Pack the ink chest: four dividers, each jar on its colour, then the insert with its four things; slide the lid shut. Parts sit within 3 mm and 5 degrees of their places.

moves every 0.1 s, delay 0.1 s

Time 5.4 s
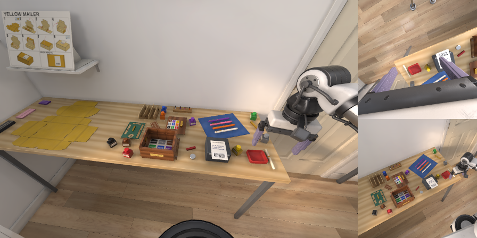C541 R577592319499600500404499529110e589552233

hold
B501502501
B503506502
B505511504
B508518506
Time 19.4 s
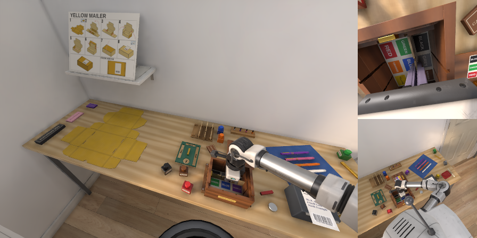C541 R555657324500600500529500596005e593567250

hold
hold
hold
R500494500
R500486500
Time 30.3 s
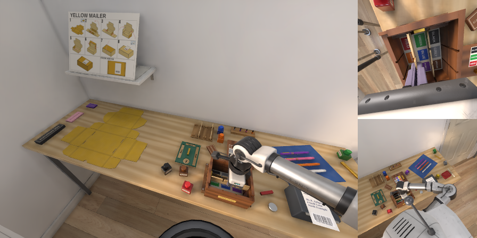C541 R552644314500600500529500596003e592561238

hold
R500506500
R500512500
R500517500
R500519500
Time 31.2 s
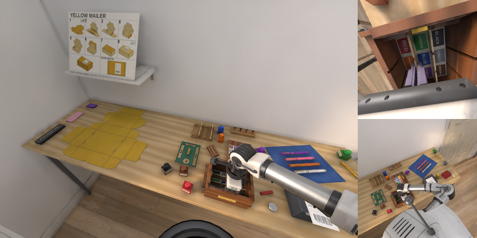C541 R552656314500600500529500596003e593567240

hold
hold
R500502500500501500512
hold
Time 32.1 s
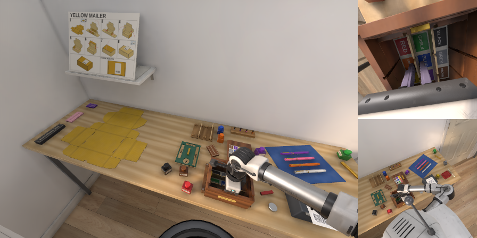C541 R552657314500600500530500595015e593568240

R500493500
R500485500
R500471500
R500460500
R500457501e495479491
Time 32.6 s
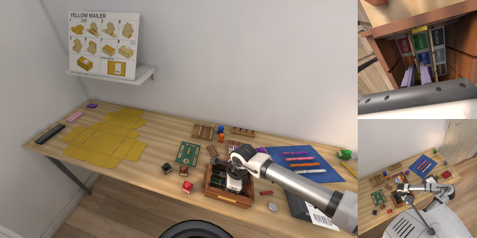C541 R552649314500600500530500595015e592561238

R499461504500502500500
R498468514500508501500
R495476528500514501509
R491485545500522500500
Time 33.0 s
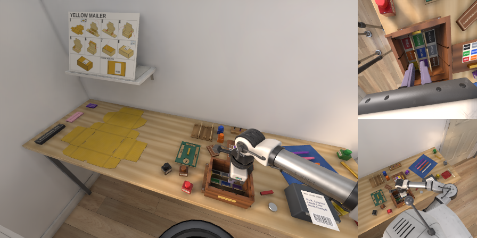C541 R551634317500600500536500593015e591555241

R488493558500528500500
R487497564500531500500
R487499565500531500500
R487500565501532500500
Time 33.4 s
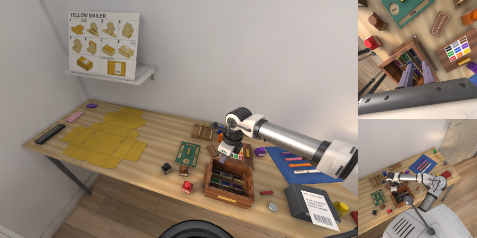C541 R547631337499600500565501576024e589554260

R487501565501532500500
R488500565501532500500
R488500566500532499500
R487500566501532499500
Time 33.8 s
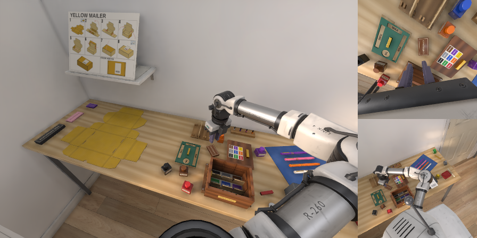C541 R542631367499600499594501535024e578556291

R487501565501532500500
R489505561501530500500
R490509555501527500500
R492515543501521499500
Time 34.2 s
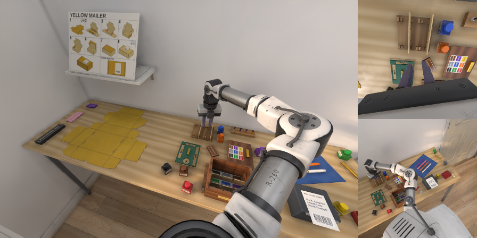C541 R537632393499600499600501492024e563561311

R496519530501515499500
R499523518501509499500
R500525512501506500500
R499523507
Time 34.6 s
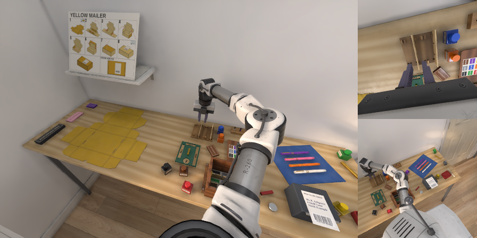C541 R535640404499600500596500472024e556568319

R500518503500501500500
R500509501
R501503500
hold
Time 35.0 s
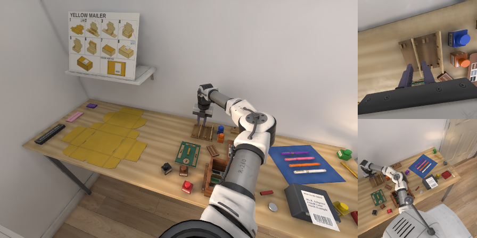C541 R534646406499600500596501471024e555570320

hold
R500505500
R500510501
R500516501
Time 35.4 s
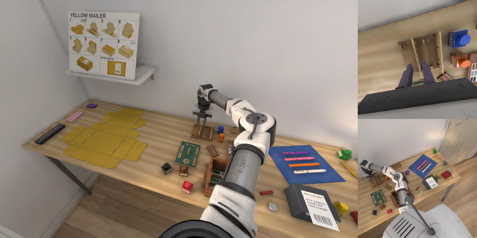C541 R534647406499600500596501471024e555572320

R501518501
R501519500
R500518500
R499514500
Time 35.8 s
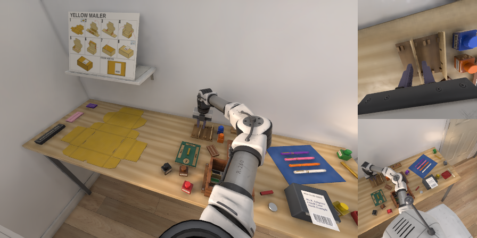C541 R535654406499600499596501471024e554576321

R500509500
R500504500
hold
hold
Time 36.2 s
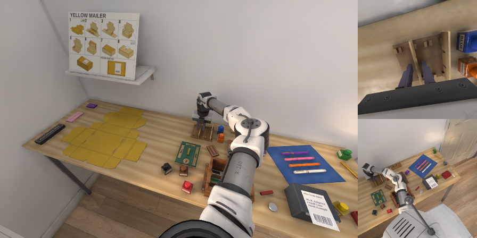C541 R535658406499600500596501471024e554577321

R500500500
R500500500500500500476
hold
hold
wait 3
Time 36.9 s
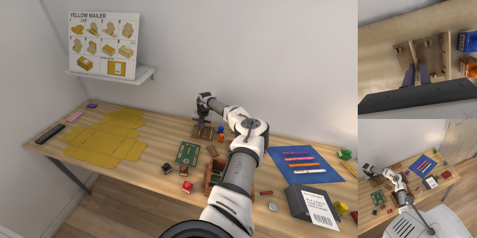C541 R535658406499600500596501471004e554577321

hold
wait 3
R500494500
R500486500
R500472500
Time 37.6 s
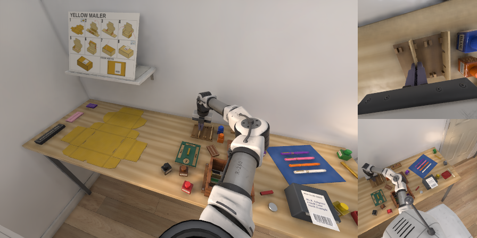C541 R535655406499600500596501471003e554576321

R500461499
R502449495
R504446487
R508453474
